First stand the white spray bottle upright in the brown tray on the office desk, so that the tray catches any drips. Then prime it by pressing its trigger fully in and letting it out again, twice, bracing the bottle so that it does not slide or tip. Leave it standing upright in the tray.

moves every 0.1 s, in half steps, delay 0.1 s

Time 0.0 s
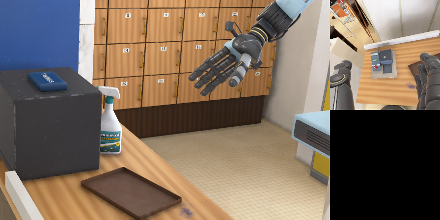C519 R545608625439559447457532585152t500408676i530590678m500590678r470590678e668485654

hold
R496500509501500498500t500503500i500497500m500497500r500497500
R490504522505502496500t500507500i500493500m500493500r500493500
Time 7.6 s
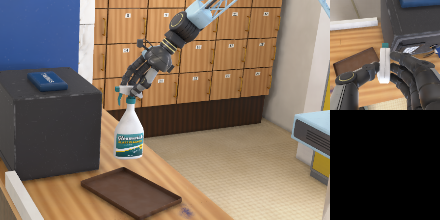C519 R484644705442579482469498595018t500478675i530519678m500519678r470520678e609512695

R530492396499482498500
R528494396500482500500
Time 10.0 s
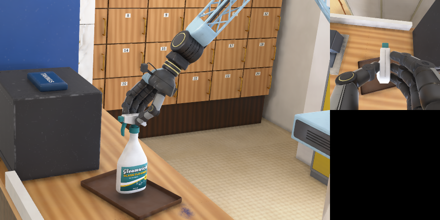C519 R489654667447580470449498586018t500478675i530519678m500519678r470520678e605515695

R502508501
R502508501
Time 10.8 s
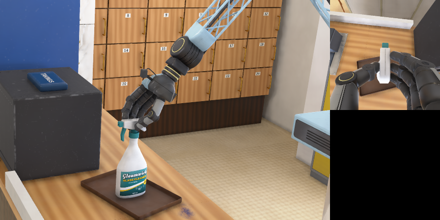C519 R489658667447579470449498586018t500478675i530519678m500519678r470520678e603518699

hold
hold
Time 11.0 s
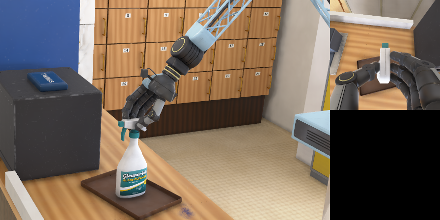C519 R489658667447580470449498586018t500478675i530519678m500519678r470520678e603517698

hold
hold
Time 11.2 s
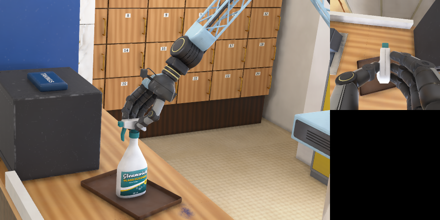C519 R489658668447580470449498586018t500478675i530519678m500519678r470520678e603517698

hold
R500500500t500513496i500496499m500493498r500496499
Rt500499503i500522506m500511504r500518505
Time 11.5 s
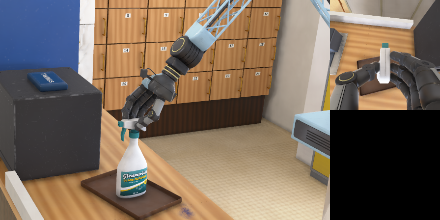C519 R489658667447580470449498586019t500478675i530520678m500520678r470520678e603518698

Rt500464509i500560504m500541507r500557505
Rt500441505i500588488m500552504r500584491
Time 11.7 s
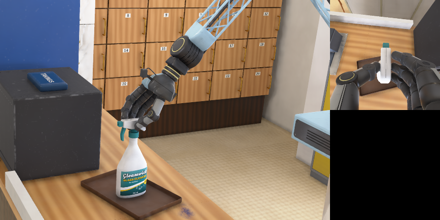C519 R489658668447580470449498586037t500473679i530542684m500533683r470540684e603517698

Rt500438499i500578476m500556496r500582476
Rt500456493i500541481m500537493r500545480
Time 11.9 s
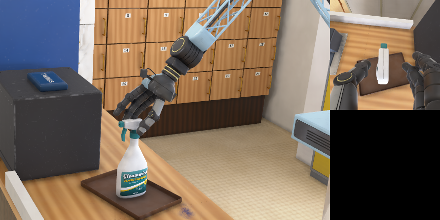C519 R489658668447580470449498586116t500431683i530601673m500570684r470599675e603518698

Rt500478493i500516490r500519488
Rt500488495i500510493r500511491
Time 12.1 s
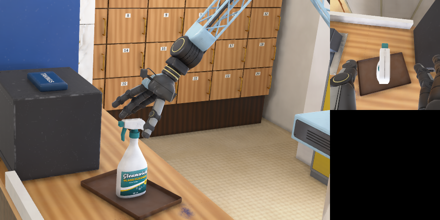C519 R489658668447580470449498586152t500413679i530615664m500588679r470616664e603518698

Ri500508494
Rt500497498i500507495
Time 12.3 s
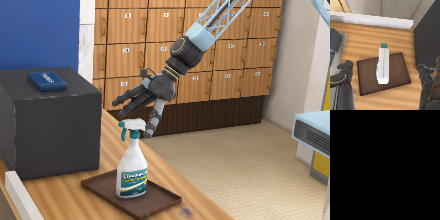C519 R489658668447580470449498586152t500408677i530621660m500590679r470622659e603518698

hold
R502500499499504498500r500501499
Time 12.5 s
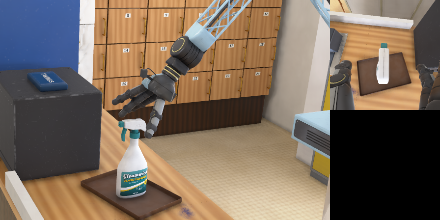C519 R489658668447580470449498586152t500408676i530625657m500590678r470624658e603518698

R501504498499512498500
R499508496501520496500
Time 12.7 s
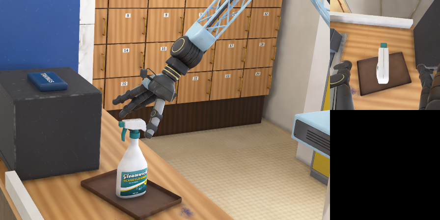C519 R489658667447580472452499588152t500408676i530624658m500590678r470624657e603517697

R499512496501528496500
R498512492501532496500
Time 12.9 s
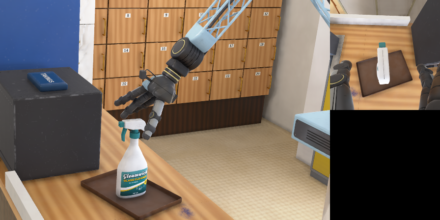C519 R488660667446581477461500592152t500408676i530624658m500590678r470625657e602517694

R500514494499536496500
R498512494499536496500t500502501m500499500
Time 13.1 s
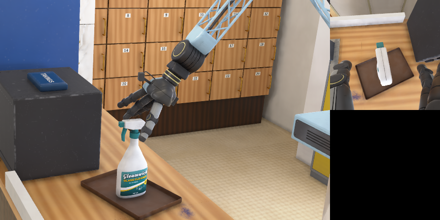C519 R488661667445582484473501596152t500407676i530624658m500590678r470625657e600516691

R498514494499538498500t500505502i500500499m500493502r500498501
R500512494499538498500t500502500i500501499m500499499r500500499
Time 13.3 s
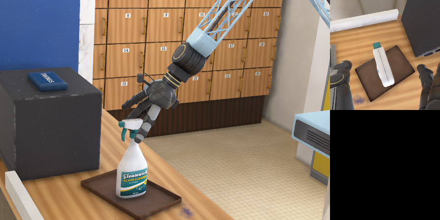C519 R488663666444582491487502599152t500409676i530623658m500588679r470624658e599516688

R501514496500538500500t500504500m500497499r500501499
R498510494501538502500t500503499m500498499
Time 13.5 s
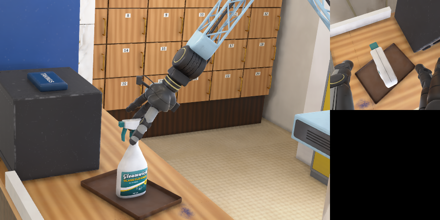C519 R488664666443582496497502600152t500411677i530621660m500586679r470623658e598517687

R498510494499538502500t500504499m500496499
R498508492499536504500t500504500m500496500
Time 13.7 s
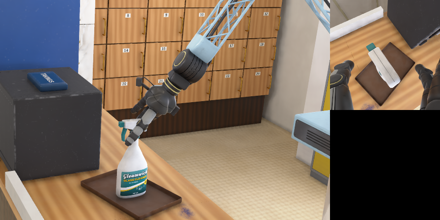C519 R488665666443582506515503599147t500414676i530623659m500584678r470625656e596518686

R500508492500536506500t500504500m500496500
R500508494500538506500t500503500m500495500
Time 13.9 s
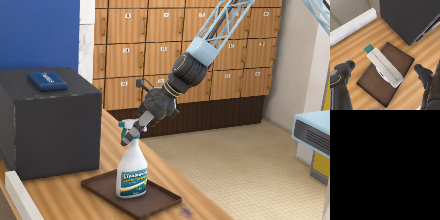C519 R487666665443581513528504596142t500416676i530623659m500581678r470625656e594520685

R498508494498538509500t500503500m500495500
R498506494499536511500t500503500m500496500
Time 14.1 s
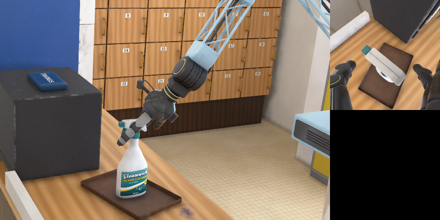C519 R487667664443579521541506591136t500418676i530623659m500578678r470625656e591522683

R498506494499534513500t500503500m500496500
R500502494499534513500t500503500m500496500
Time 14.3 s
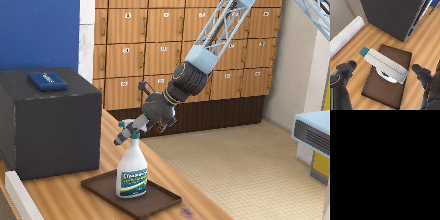C519 R487668664442577528552508585132t500420676i530623659m500576678r470625656e589523682

R500502492500536515500t500503500m500496500
R500502494500534515500t500506500m500495500
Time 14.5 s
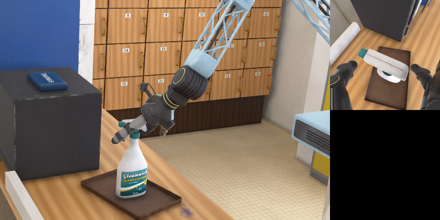C519 R487668664443574535562512578128t500422676i530623659m500573678r470625656e586525680

R500502494502532516500t500503500m500495500
R501502496502530516500t500505499m500495500
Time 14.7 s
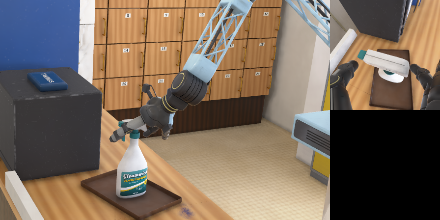C519 R487668663443571542570515570122t500425677i530623659m500570678r470625656e584527677

R500500494502526516500t500504499m500496500
R499498496502524514500t500505500m500495500
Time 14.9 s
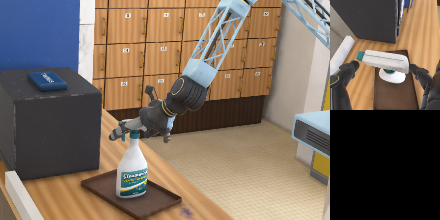C519 R487668663444568547576519563117t500427676i530623659m500567678r470625656e581529674

R499500496501520512500t500504500m500495500
R499500496501516510500t500505500m500495500
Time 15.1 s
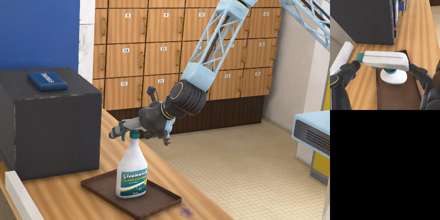C519 R487668663445565552579523556112t500429676i530623659m500564678r470625656e579531672

R501500498502514508500t500508500m500496500
R502498499502510506500t500503500m500497500
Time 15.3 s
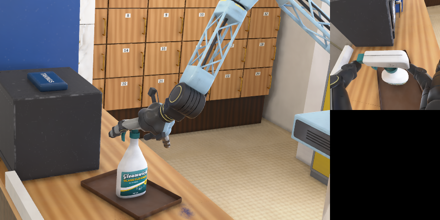C519 R487668662445564554581524553108t500432676i530623659m500562678r470625656e579532672

Rt500503500
R500500500t500502500
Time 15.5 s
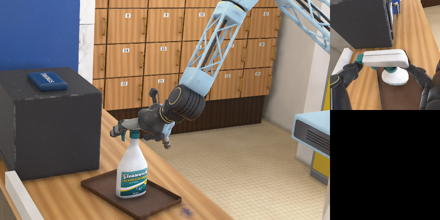C519 R487668662446562556582526551103t500434676i530623659m500561678r470625656e578533670

Rt500501500m500499500
Rt500504500i500501499m500491500r500497503
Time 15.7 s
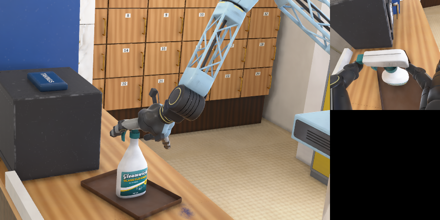C519 R487668662446562556582526551102t500435676i530623659m500560678r470625656e578533670

Rt500501500i500502498m500499500r500500501
Rt500503500m500497500
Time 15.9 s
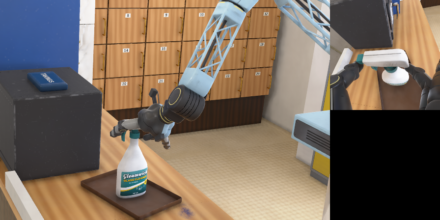C519 R487668662446562556582526551096t500437676i530622659m500556678r470624658e578533670

R500502500t500501500m500501500
R499506498500498500500t500504500m500498500
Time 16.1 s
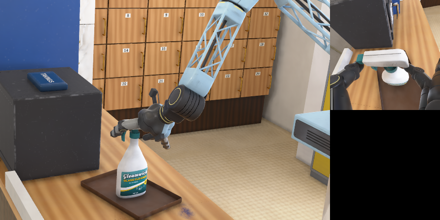C519 R487668662446562556582526551096t500437676i530622659m500557678r470624658e577533670

Rt500507500m500495500
Rt500510500m500492500
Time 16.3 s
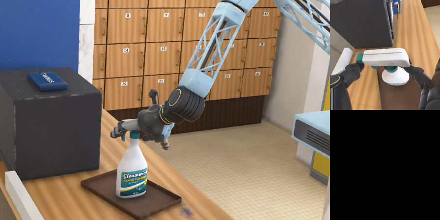C519 R487669662445562556582525552092t500440676i530622659m500555678r470624658e577533670

Rt500511500m500490500
Rt500509500m500495500
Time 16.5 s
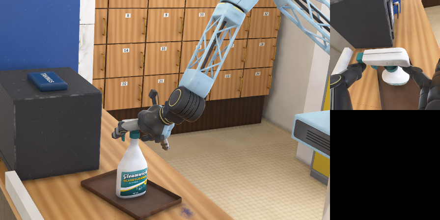C519 R487669662445562556582526552080t500446676i530622659m500549678r470624658e577533670

Rt500504500m500495500
Rt500504500m500496500
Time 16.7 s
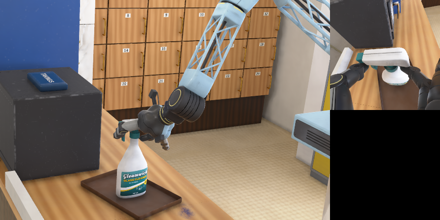C519 R487669662445562556582526552074t500450676i530622659m500547678r470624658e577533670

Rt500501500m500498500
Rt500507499i500501499m500490499r500499501
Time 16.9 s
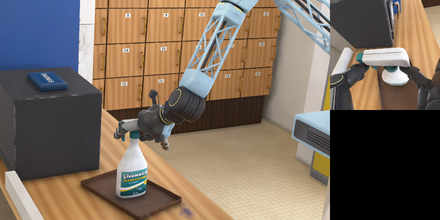C519 R487669662445562556582526552071t500451676i530622659m500545678r470624658e577533670

Rt500501500i500503497m500499500r500501499
Rt500502500i500503497m500497500
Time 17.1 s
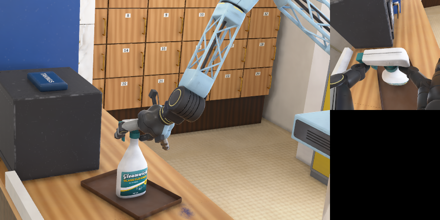C519 R487669662445562556582526552064t500454676i530621660m500540678r470623658e577533670

Rt500501500i500504496m500503500
Rt500502500i500503497m500499500
Rt500501500
R502500501t500504500i500502498m500492499r500500499
R502500501501500498500t500501500i500504496m500499500r500502498
